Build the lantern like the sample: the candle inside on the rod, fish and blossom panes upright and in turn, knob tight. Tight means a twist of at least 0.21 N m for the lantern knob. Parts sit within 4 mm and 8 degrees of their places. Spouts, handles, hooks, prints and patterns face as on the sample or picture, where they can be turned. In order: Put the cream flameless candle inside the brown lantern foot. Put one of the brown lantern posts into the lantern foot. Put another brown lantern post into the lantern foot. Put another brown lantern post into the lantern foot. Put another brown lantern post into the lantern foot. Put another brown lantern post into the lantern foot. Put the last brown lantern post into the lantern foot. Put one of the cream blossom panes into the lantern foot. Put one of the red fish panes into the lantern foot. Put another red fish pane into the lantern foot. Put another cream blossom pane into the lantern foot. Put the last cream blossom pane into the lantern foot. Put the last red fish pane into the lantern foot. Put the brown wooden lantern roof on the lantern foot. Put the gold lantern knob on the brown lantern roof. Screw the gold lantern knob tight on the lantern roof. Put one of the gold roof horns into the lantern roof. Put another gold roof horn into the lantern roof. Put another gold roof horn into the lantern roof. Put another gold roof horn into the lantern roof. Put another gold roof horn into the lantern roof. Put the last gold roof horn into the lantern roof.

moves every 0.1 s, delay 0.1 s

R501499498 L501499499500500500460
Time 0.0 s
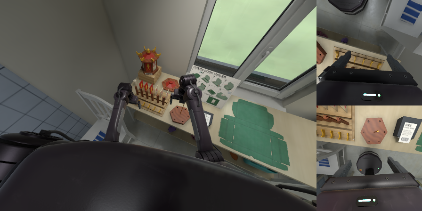C559 R538655343500600500598500478110e552621255 L452683356500600500402500522110e449626265

R506502487502500500500 L501494504503500500460
R515508469504500499500 L501486511507500500460
R523513451506500499500 L501479517511500500500
R528515440507500499500 L501474521514500500460
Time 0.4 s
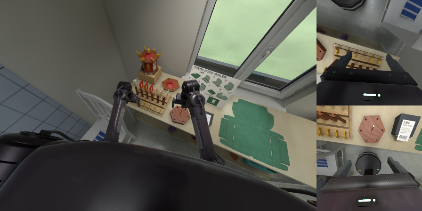C559 R541656336501600503598500478110e554624247 L452680358500600504402499522105e449626264

R531517433508500498500 L501471525516500500470
R533518429508500498500 L501469529517500500500
R534519428508500498500 L500468530518500500500
R532519430508500498500 L500469528517500500500
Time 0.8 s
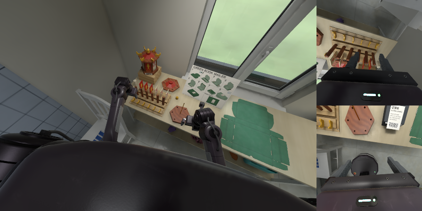C559 R556665305503599517598500478110e560627212 L452666372500595531402494521060e447626266

R530518432508500498500 L500470527516500500500
R529517434508501498500 L500471526516500500500
R527516439507501498500e476448442 L500473524515500499500
R524514447506500498500e480454459 L500476521513500499500
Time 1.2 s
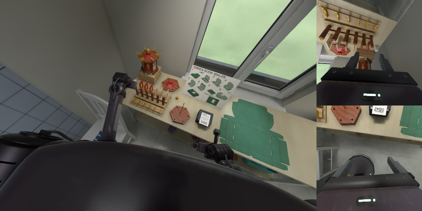C559 R569672277506596529597501478110e557609175 L452654385500585552402489519060e445626267

R518510461504500499500 L500483515509500500500
R508504482 L500492506
R502501496
R500500500
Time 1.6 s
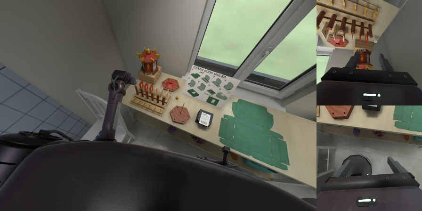C559 R575676264507594533597501478110e551594164 L452648390501579561402487518060e444625269

hold
hold
hold
R500499498 L500499497
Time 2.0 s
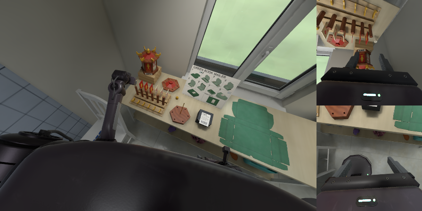C559 R575676264507594533597500478110e551594163 L452648390501579561402487518060e444625269

R500499498
hold
R499500499
hold
hold
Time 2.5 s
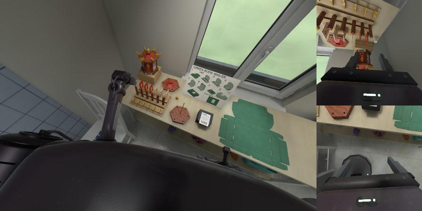C559 R575676263507594533597500478110e551594163 L452648390501579561402487518060e444626268

B501501495
B504504486
B508507474
B511510463
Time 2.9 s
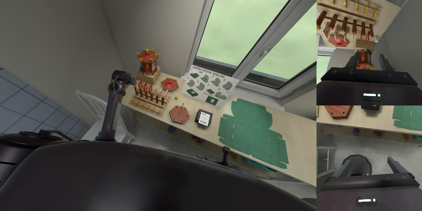C559 R575676264507594533597500478110e550594164 L452648390501579561402487518060e444626269

B514513452
B517515443
B520516436
B521517431
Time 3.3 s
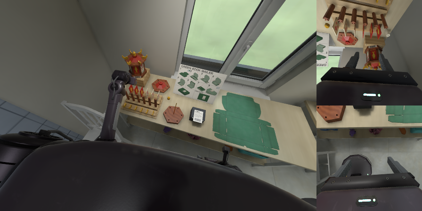C559 R575676264507594533597500478110e551594164 L452648390501579561402487518060e444625269

B522518427
B523519424
B524520423
B523519425
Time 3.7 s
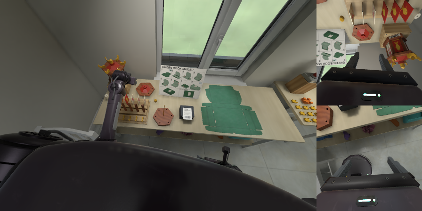C559 R575676264507594533597500478110e548594163 L452648390501579561402487518060e445625272

B522518429
B520516434
B517515441
B515513449
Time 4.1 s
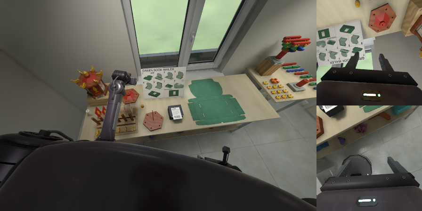C559 R575676263507594533597500478110e549594163 L452648390501579561402487518060e445625271

L501498497501500500500 B512511459
B509508470
B505505481
hold
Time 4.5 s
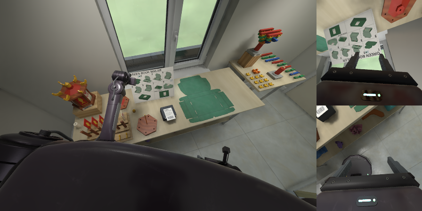C559 R575676263507594533597500478110e550594162 L452648389501579561402487518060e444626268

R501500498
hold
hold
hold
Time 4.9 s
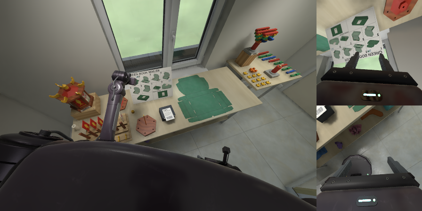C559 R575676263507594533597500478110e551594163 L452648389501579562402487517060e444626268

hold
hold
hold
hold
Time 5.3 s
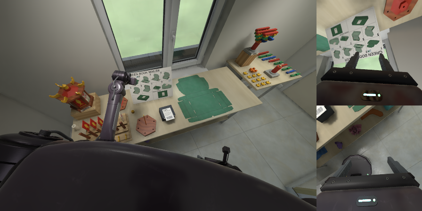C559 R575676263507594533597500478110e551594163 L452648390501579561402487518060e444626268

hold
L501497501501501500500
L505493504502502502500
L509488508503504503500
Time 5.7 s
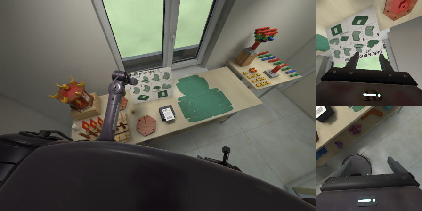C559 R575676263507594533597500478110e551594163 L452648390501579562402487518060e444626268

L513482512505507505500
L518476515507510507500
L523471516508512508500e487493517
L527468517509514510500
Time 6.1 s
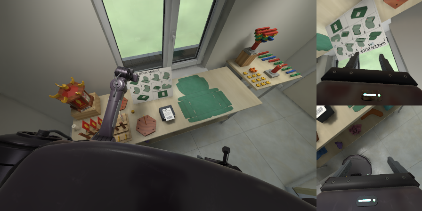C559 R575676263507594533597500478110e551594163 L458640395502574567406478527060e441624273

L529466517510516512500
L531466516511517514500e482486524
L533467513511518516500e477483526
L532471510511519518500e477480526
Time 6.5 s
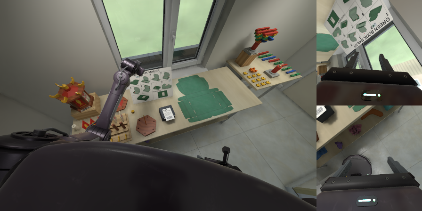C559 R575676263507594533597500478110e551594163 L469628402506566575418461540060e434619282

L530476507511519520500e477477525
L525482505510519522500e476474525
L519489503508520523500e475471523
L512496502507520523500e474468521
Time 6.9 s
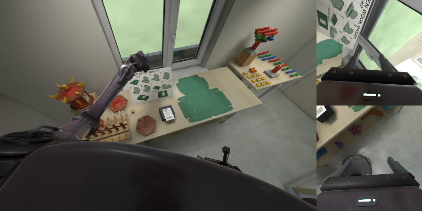C559 R575676263507594533597500478110e551594163 L483616407510555583447432551060e423609293

L504503502506519523500e473465518
L494510502503518523500e474462516
L483515501500517522500e474459513
L470520500496516520500e474458509
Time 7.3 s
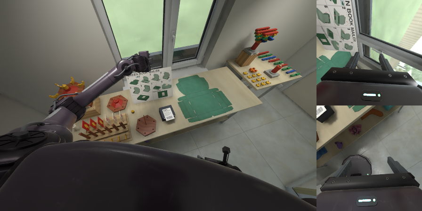C559 R575676263507594533597500478110e551594163 L486617408516552584496415553060e412594301

L456523497492514518500e475458505
L442524493488510516500e475459500
L430524488485505514500e477462495
L420522482483501511500e478463491
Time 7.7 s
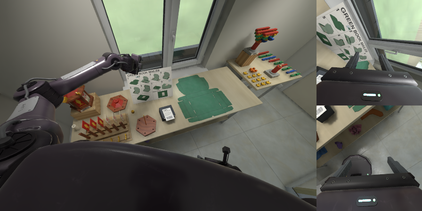C559 R575676263507594533597500478110e551594163 L468627408517565574531425559060e400575303

L416519474482498508500e479467487
L414516467481494506500e481474484
L418513460480491504500e483478483
L424511455481489501500e485481483
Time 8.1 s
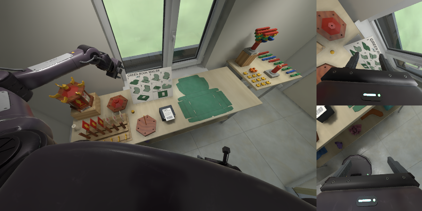C559 R575676263507594533597500478110e551594163 L431636397505584554537448577060e390561297

L433509452482488499500e486486482
L443507451483487497500e487489482
L453506452484487496500e490493484
L463505455486488495500e492496484
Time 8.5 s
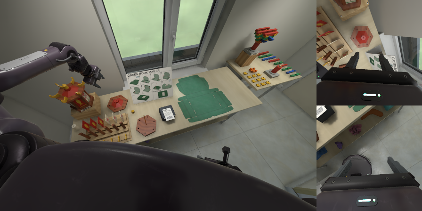C559 R576676263507594533597500478110e551594163 L401641377499596529521471594060e383554288

L473504460489489495500e493498486
L480503465491491496500e494499489
L486502471492493496500e496498492
L491502479494494497500
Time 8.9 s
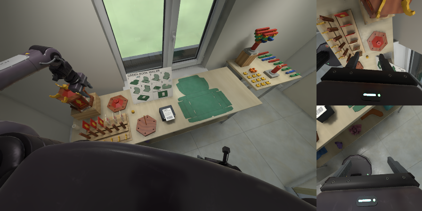C559 R576676263507594533597500477110e551594163 L387644360503599512503488599060e380553281

L495501487497496498500
L498500493
L500499497499500500500
hold
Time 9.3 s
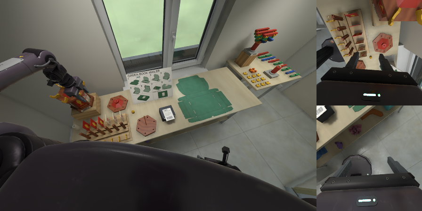C559 R576677263507594533597500478110e552594163 L384645353506600507496493600060e379554278

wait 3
L501498499
hold
L502498500
hold
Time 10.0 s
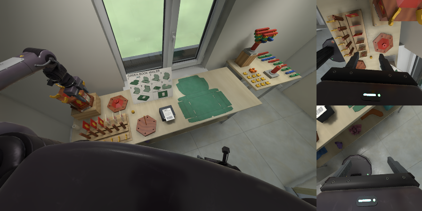C559 R576677263507594533597500478110e552594163 L384645353506600506497494600060e379554279

L501499499
hold
R501501499
R501505499e500506500 L501504498e500505500
R501512499e500513500 L501512498e500513500
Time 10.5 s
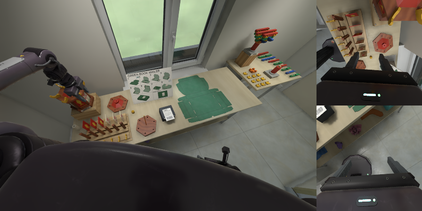C559 R576677263507594533597500478110e551594163 L384645354506600506497494600060e379554279

R501520499e500519500 L501519499e500519500
R500525499e501522501 L500524499e501521501
R500524499e501522500 L501523499e500521501
R501522499e501522500 L501521499e500522500
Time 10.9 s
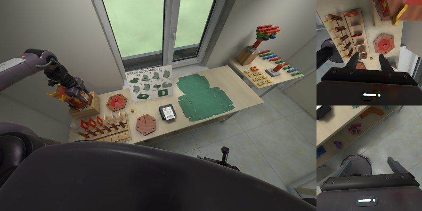C559 R576678263507594533597500478110e552595164 L384646354506600506497494600060e379554279

R501521499e500522500 L501520499e500522500
R501521499e500521500 L501520498e500522500
R501518499e500520500 L501517499e500520500
R501513499e499518499 L500512499e499518499
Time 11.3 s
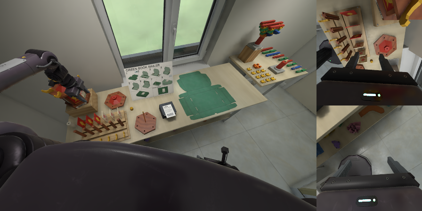C559 R576679263507594533597500477110e552595164 L384646354506600506497494600060e379554279

L501504499
hold
hold
hold
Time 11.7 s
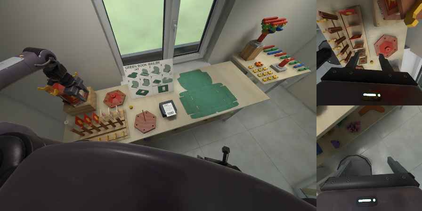C559 R576677263507594533597500478110e552594163 L384644354506600506497494600060e379553279

hold
L500494499
L499489498
L494493495500502502500
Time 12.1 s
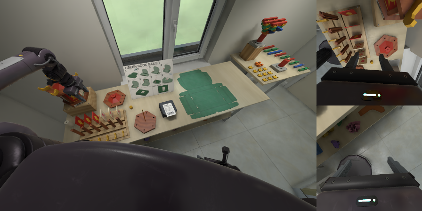C559 R576677263507594533597500478110e552595163 L384643354506600506497494600060e379554279

L487502493500504504500
L477512489500506506500
L468520485500508507500
L461526481499510509500
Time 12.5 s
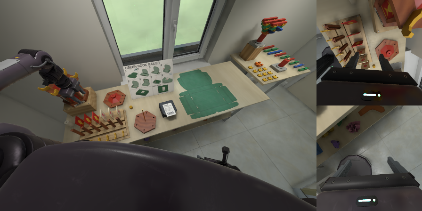C559 R576677263507594533597500478110e551595163 L378645351501600506503494600060e378554277

L457530480500511511500
L457532481501512511500
L457532481501512510500
L457531481502511510500
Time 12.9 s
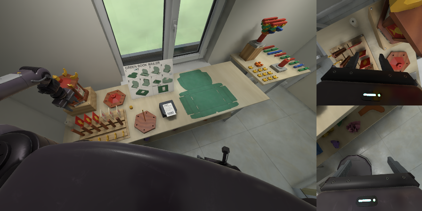C559 R576677264507594533597500478110e552595163 L357660342486599507522497597060e377555274

L457532481503511511500
L458532481503511511500
L460532483503512510500
L463531485503511509500
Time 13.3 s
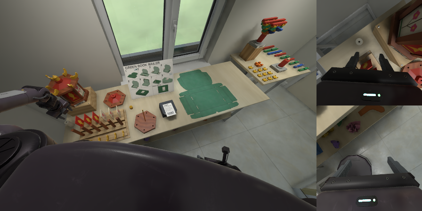C559 R576677264507594533597500478110e552595164 L338675335472595513539499592060e377557273

L469529487503509507500
L480523491503505505500
L490516494502503503500
L496507497
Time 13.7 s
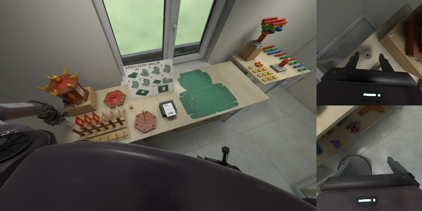C559 R576677264507594533597500478110e552595164 L326687330465592520549500587060e380563278

L500501499
hold
hold
L501499499
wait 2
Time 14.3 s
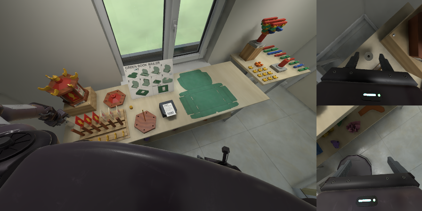C559 R576677264507594533597500478110e552595164 L325688330465591521550500587060e380565279

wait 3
L501506499
L501513498
L501517498
L500517499
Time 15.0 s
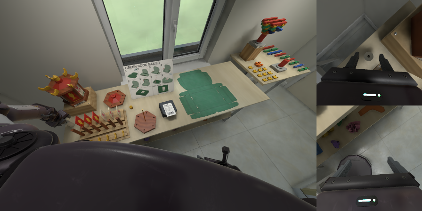C559 R576677264507594533597500478110e552595164 L325690330465591521550499587060e382567281

L500516499
L501512499
L501506499
hold
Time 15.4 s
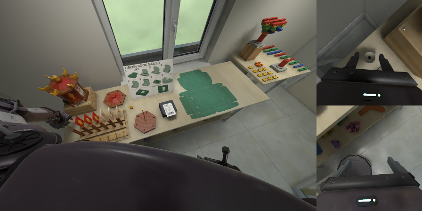C559 R576677264507594533597500478110e552595163 L325698329465591520550500587060e385575284

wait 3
L501498499500500500460
L501498499500500500460
L501499499500500501460
hold
